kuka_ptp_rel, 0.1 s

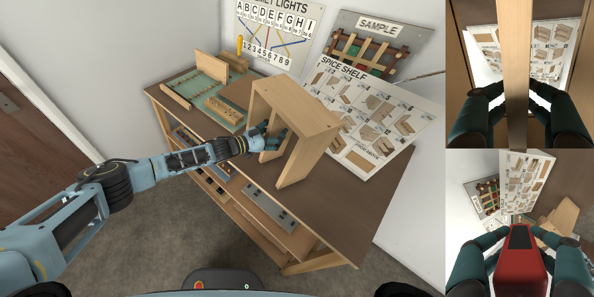R joints 148 95 -88 121 -83 103 57, 374 -401 489, 71 1 -70, -61 50 -61, 29, tips 19 -22 129, 19 23 130, -19 26 130, -19 -25 130. L joints 56 9 -86 66 32 17 -64, 549 -197 152, 37 -93 1, 93 37 1, 10, tips 19 12 129, 19 -14 130, -19 -14 130, -19 13 130. Torso joints 705. Base. Head 0 52. Camera 129 -2 598, 61 0 -79, 0 -100 0

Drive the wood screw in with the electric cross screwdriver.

R: GRIP(14.5)
L: PTP_REL {A1 0.03, A2 -0.03, A3 -0.03, A4 -0.07, A5 0.00, A6 0.05, A7 0.05}
L: GRIP(0.0)
L: SET_thumb({thumb_x 0.4, thumb_y 15.0, thumb_z 9.0})
L: SET_index({index_x 0.0, index_y -21.6, index_z 16.0})
L: SET_middle({middle_x 0.0, middle_y -21.1, middle_z 16.0})
L: SET_ring({ring_x 0.0, ring_y 21.5, ring_z 16.5})
